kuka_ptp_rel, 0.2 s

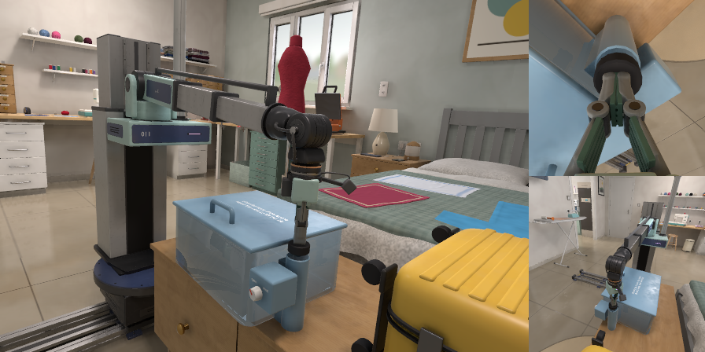R joints 3 83 206 191 0 -83 -48, 899 -51 214, 0 0 -100, 70 -71 0, 0. Torso joints 510. Camera 1322 -569 475, -71 68 -20, 68 73 6

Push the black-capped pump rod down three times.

PTP_REL {A1 0.00, A2 0.93, A3 -1.0, A4 -0.9, A5 0.00, A6 -0.91, A7 0.00}
GRIP(0.2)
